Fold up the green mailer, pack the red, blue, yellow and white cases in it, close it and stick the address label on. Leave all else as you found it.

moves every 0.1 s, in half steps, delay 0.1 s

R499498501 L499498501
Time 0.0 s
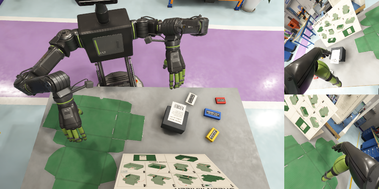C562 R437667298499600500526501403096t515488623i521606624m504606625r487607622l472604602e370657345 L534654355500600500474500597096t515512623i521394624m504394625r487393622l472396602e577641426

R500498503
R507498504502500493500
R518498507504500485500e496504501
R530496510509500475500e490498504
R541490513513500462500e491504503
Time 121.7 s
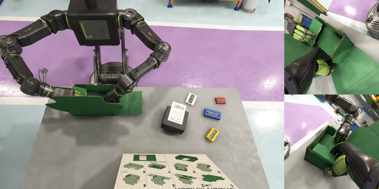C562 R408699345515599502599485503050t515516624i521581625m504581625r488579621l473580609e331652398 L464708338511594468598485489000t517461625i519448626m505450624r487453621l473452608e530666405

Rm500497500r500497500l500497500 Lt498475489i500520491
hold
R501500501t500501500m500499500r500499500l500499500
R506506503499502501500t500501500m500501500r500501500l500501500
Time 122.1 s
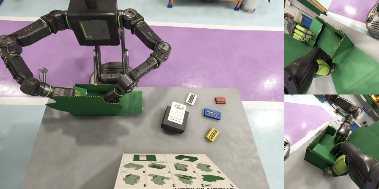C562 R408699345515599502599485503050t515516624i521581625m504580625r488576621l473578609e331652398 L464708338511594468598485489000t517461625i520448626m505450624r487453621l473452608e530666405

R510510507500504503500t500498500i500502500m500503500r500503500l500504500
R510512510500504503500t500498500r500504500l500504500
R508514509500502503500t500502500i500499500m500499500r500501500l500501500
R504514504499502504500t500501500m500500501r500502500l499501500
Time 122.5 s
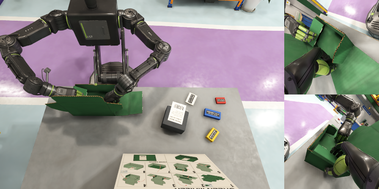C562 R410702346513599501599487500055t515512624i521582625m504583625r488579621l473581609e331652398 L464708338511594468598485490000t517461625i520448626m505450624r487453621l473452608e530666405

R501514501500502506500t501509499i500496500m500498500r500498500l499498500 Li499519492r500501500
R499514501500500506500t501515499i500495500m500498500
R499516501t501509499i500498500
R499518501501500504500 Li498517493
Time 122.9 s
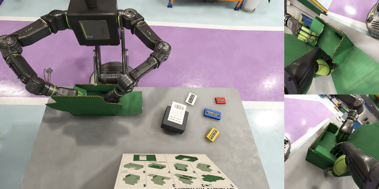C562 R410704346510600501600490500052t515514624i521580625m504582625r488578621l472580609e331651398 L464708338511594467598485490000t517462625i521449626m505450624r487453621l473452608e530666405

R496522501500500506500
R496526501500500506500t500506500
R494528503501500507500
R493528501503500509500
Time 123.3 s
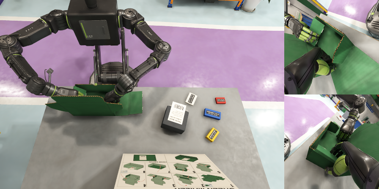C562 R410705346509600500600491500052t515515624i521581625m504582625r488579621l472579609e331652397 L464708338511594467598485490000t517462625i521449626m505450624r487453622l473452608e530666404

R490528501501500510500
R487530501501500510500m500499500r500499500
R487532501503500511500
R486530503503500511500
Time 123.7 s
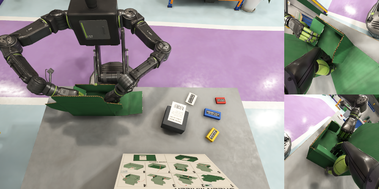C562 R409705346506600499600494500052t515516624i521583625m504583625r488580621l472579609e331651397 L464708338511594467598485490000t517462625i521449626m505450624r487453622l473452608e529666404

R484530501504500513500r500499501
R483530503504500513500
R482530501503500514500r500499500
R482528501r500499500
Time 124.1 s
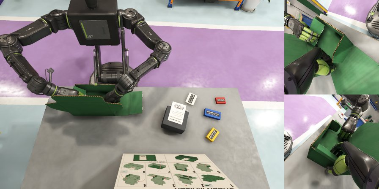C562 R409705346504600499600496500052t515518624i521585625m504585624r488582622l472579609e332651397 L464708338511594467598485490000t517462625i521449626m505450624r487452622l473452608e529666404

R482528501r500499500
R479528501
R479528501503498509500r500499500
R480528500503490509500t500502500 Lt497475488m500507496
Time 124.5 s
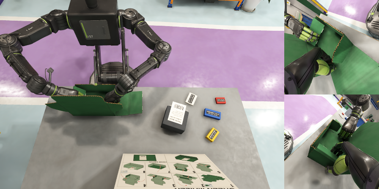C562 R407705346503600498600497501052t515519624i521586625m504586624r487584621l472579609e331651398 L464708338510594467598485489000t517462625i521449626m505450624r487452622l473452608e529666404

R483526500503482509500e514508489
R483526500504480507500e516504490
R484526501503482506500e514510489
Rr500499500e509508494 L500502500
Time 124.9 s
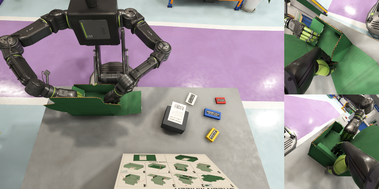C562 R406705345504600499599496512052t515519624i520587625m504586624r487583621l472579609e333651396 L464708338510594467598485489000t516463625i521450625m504450624r486451622l473452608e529666404

R487524504503496509500
hold
hold
R494518506501506504500
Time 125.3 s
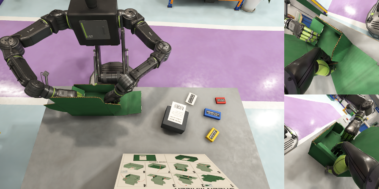C562 R406706345504600500599496515052t516519624i520587625m503585624r487583621l472579609e334652396 L464708338510594467598485489000t516463625i521450625m504450624r486451622l473452608e529666404

R500512506504514499500 L500504500
R504504504504518496500r500499500
R507498504503518494500i500495500m500498500 Lt498474489m500506497r501504498
R507494504501510496500t501502500i499500500m499500500
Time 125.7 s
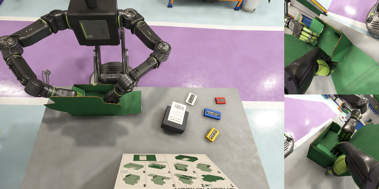C562 R407705346508600501600492504052t513516624i521583625m504583625r487582621l472579609e332652397 L464708338511594467598485489000t516463625i521450625m504451624r486452622l473452608e529666404

R506488503500504497500t502501500i499504500m499502500r500502500l500501500
R504484501500502497500m500503500r500501500l500502500 Lm501504498r501502499
R503482503500500497500i500503500r500501500 L501502501
R499488504500502497500t501500500i500504500m500503500r500503500l500503500
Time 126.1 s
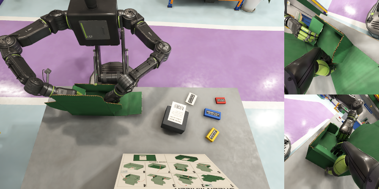C562 R408703346511599501599489500057t515514625i520587625m504586625r487583621l472581610e330652398 L464708338511594467598485489000t516463625i521450625m504451624r487452622l473452608e530666405

R497492506499506499500t500495500i500505500m500505500r500505500l500506500
R494496506500506500500t500491500m500505500l500507500 Lm500505497
R493498507500506500500t500490499i501504500m500507500r500505500l501505500
R493498507500508500500t500494499i501502500l501503499
